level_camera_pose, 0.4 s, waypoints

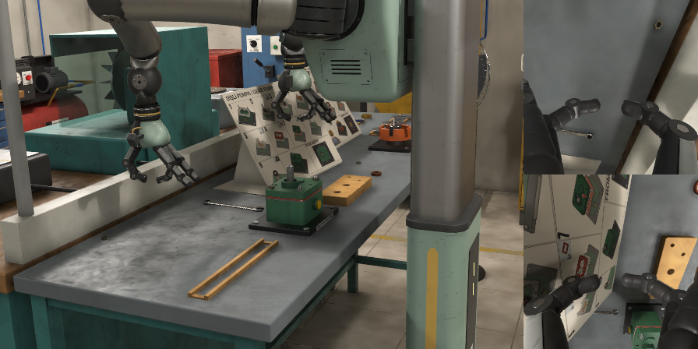R 82 338 1894, 0 100 0, 94 0 -35, 24, tips 0 -22 129, 23 102 129, 0 20 130, -23 102 129. L -266 401 1517, -1 100 0, -95 -1 31, 24, tips 0 22 129, 23 -100 131, 0 -20 130, -23 -101 131. Base. Camera 511, -1 25 97, 100 4 0
R520585723500600500594500465024t500500500i500500500m500500500r500500500 L434600629499600500405499531024t500500500i500500500m500500500r500500500 B500500500

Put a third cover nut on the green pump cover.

L418610619499600500403499475024i500497497r500497498
